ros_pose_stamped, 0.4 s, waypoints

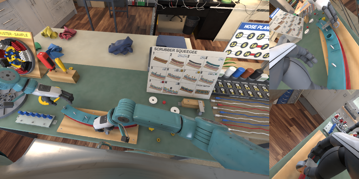R 237 170 96, 3 3 -100, -12 99 2, 19, tips 15 29 124, 24 63 125, 6 63 125. L 323 417 143, 0 0 -100, -34 94 0, 63, tips 15 -8 125, 23 -85 126, 7 -85 126. Base. Camera 102 10 651, 57 8 -82, 14 -99 0
right_pose: {position: {x: 0.2366, y: 0.1701, z: 0.0958}, orientation: {x: -0.061, y: 0.998, z: 0.013, w: 0.014}}
right_gripper: {position: 0.0194}
right_thumb: {thumb_x: 0.0152, thumb_y: 0.0288, thumb_z: 0.1243}
right_index: {index_x: 0.0235, index_y: 0.0631, index_z: 0.1250}
right_middle: {middle_x: 0.0062, middle_y: 0.0632, middle_z: 0.1252}
left_pose: {position: {x: 0.3234, y: 0.4173, z: 0.1428}, orientation: {x: 0.173, y: -0.985, z: -0.001, w: 0.001}}
left_gripper: {position: 0.0625}
left_thumb: {thumb_x: 0.0147, thumb_y: -0.0079, thumb_z: 0.1245}
left_index: {index_x: 0.0234, index_y: -0.0854, index_z: 0.1257}
left_middle: {middle_x: 0.0065, middle_y: -0.0854, middle_z: 0.1256}
base: {forward: 0.0000, left: 0.0000, turn_left: 0.000}

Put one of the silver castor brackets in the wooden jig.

right_pose: {position: {x: 0.2364, y: 0.1703, z: 0.0860}, orientation: {x: -0.061, y: 0.998, z: 0.010, w: 0.018}}
right_gripper: {position: 0.0042}
right_thumb: {thumb_x: 0.0163, thumb_y: 0.0476, thumb_z: 0.1182}
right_index: {index_x: 0.0225, index_y: 0.0541, index_z: 0.1230}
right_middle: {middle_x: 0.0062, middle_y: 0.0542, middle_z: 0.1222}
left_pose: {position: {x: 0.3234, y: 0.4176, z: 0.1432}, orientation: {x: 0.173, y: -0.985, z: -0.002, w: 0.002}}
left_thumb: {thumb_x: 0.0147, thumb_y: -0.0080, thumb_z: 0.1245}
left_middle: {middle_x: 0.0065, middle_y: -0.0856, middle_z: 0.1257}
base: {forward: -0.0003, left: 0.0007, turn_left: 0.000}
